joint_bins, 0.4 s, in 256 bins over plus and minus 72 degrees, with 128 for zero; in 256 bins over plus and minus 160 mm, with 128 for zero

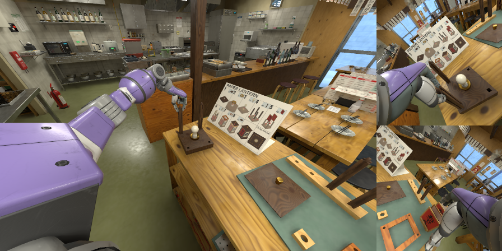R joints 85 88 -37 121 -97 82 -148, 420 -361 354, 0 0 -100, 100 0 0, 96, tips 15 -12 123, 21 106 124, 4 106 125, -13 107 122. L joints 82 60 -39 55 88 -74 -43, 568 483 207, 0 0 -100, -88 48 0, 5, tips 16 -32 124, 16 -59 125, 6 -45 62, -10 -43 56. Torso joints 472. Base. Head 40 37. Camera 132 56 555, 61 51 -60, 65 -76 0

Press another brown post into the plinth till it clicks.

128 128 128 128 128 128 128 255 128 128 128 128 128 128 128 128 128 128 128 128 127 128 128 128 128 129 128 0 128 128 128 128 128 128 128 128 128 128 128 128 128 128 128 128 128 128
